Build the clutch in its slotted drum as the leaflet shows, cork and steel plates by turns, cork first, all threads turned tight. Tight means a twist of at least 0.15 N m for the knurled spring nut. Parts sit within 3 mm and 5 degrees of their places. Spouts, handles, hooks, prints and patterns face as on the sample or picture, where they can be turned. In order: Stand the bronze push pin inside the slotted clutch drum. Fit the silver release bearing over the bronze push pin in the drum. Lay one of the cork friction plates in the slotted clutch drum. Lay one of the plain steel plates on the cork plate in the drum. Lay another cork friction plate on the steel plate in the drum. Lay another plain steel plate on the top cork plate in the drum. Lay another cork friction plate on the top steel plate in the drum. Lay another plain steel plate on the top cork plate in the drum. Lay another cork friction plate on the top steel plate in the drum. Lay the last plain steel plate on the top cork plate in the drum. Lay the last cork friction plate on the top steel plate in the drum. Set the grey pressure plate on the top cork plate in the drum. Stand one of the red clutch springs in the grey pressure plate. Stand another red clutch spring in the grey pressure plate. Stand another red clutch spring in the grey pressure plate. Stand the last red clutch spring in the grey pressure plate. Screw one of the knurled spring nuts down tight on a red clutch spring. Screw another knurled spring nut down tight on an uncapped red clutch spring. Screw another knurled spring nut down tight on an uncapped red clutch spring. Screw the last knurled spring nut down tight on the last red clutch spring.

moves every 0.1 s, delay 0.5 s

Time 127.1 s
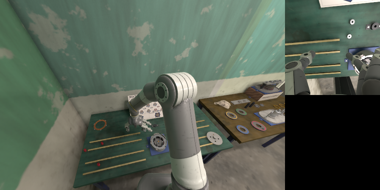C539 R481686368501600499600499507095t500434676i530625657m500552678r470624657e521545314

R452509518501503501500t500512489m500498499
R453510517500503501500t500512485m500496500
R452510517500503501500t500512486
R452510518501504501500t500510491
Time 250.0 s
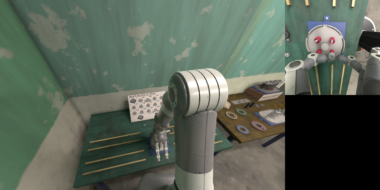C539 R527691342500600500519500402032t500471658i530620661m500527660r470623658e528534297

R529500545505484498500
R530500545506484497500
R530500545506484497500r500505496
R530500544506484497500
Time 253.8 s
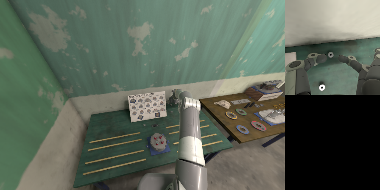C539 R586706469507589546599491504032t500471658i530625657m500527660r470625656e564600350

hold
Rt500503501m500496500
Rt500504501m500495500
Rm500495500
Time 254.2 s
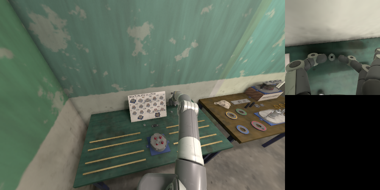C539 R586713469506589546600491504032t500471658i530625657m500527660r470625656e564608351

R501502500t500504500m500495500
Rm500495500
Rt500503500m500495500
Rt500503500m500495500
Rt500503501m500498500
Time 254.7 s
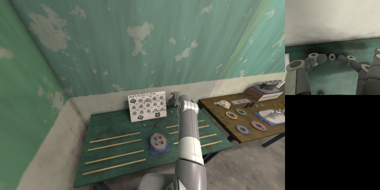C539 R586713469506589546600492504027t500473658i530625657m500524660r470625656e564608351

Rt500499500i500499501m500498499r500499501
Rt500501499i500494505m500495497r500494505
Rt500503498i500493506m500492496r500493506
Ri500493506m500493496r500493506
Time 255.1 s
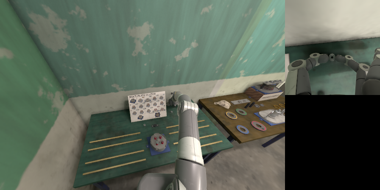C539 R586713470505589546600492504018t500477657i530625657m500518660r470625656e564608351

Rt500505499i500492506m500492497r500492506
Ri500492506m500493497r500492506
Ri500492506r500492506
R499498500i500492505r500492506
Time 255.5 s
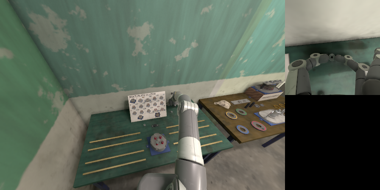C539 R586713470506589546600491504017t500477657i530624658m500517660r470624658e564608351

R499494500t500502499i500493505m500496498
R499487500i500497502r500492505
R500479499t500503498i500497501m500495498r500493505
R501466499t500503499i500499500r500493504e504477494
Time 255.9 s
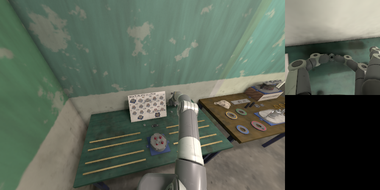C539 R586713470506589546599491504014t500478657i530613666m500516660r470618663e564608351

R500456500m500496499
R500450500r500499501
R499448500r500501499
R500447500m500495498
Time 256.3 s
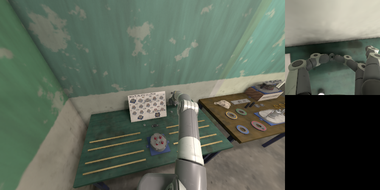C539 R586710469506589546599491504014t500478658i530606671m500516660r470611668e564606350

R500448499499499500500t500503498i500498501m500494497r500499500
R499454490497492496500t500504498i500495502r500495502
R498464479495485491500i500494503m500493497r500493504
R497479469493478488500i500494503m500494497r500493504
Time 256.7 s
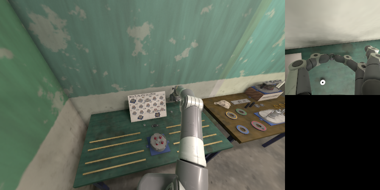C539 R586693469506589546600491504014t500478658i530605671m500516660r470605672e564594347

R497493463491473486500i500495503m500493497r500494503
R497501461490471485500t500505498i500496502m500492496
R497501460490470486500
R495501460489470487500i500498501r500499501e504478482
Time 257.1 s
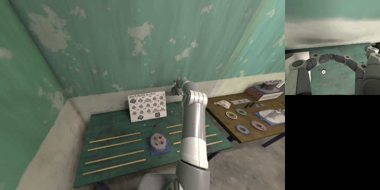C539 R586671467506589545599489509014t500478658i530603672m500516661r470604671e563582343

R494501461489470487500t500505497e503481483
R492503463488469488500r500499501
R490504464488469489500
R488504465488469490500
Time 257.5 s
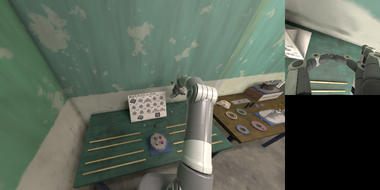C539 R585665452509592538584472547014t500478658i530597675m500516661r470596675e562568335

R486506466487469490500
R483506468487469491500
R481507469487469492500
R479508469487470493500
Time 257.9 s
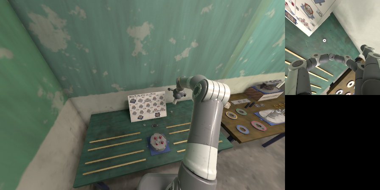C539 R582666435513595528547469583014t500478658i530595676m500516661r470595676e563558326

R477509470487470494500
R476509471487469495500
R476509472486469495500
R477509471486469496500
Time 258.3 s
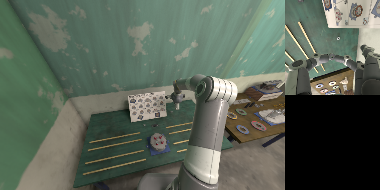C539 R576668420516597518498482598014t500478658i530595676m500516661r470595677e561552321

R476509471486469497500
R476509472486469498500e498500501
R475509472485470499500
R477509472485470499500
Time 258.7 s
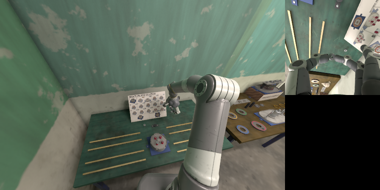C539 R567671406520598509452502588014t500478658i530595676m500516661r470595677e559549318

R476509472485469500500
R476509471485470501500
R476510471484470502500
R476509472484470503500
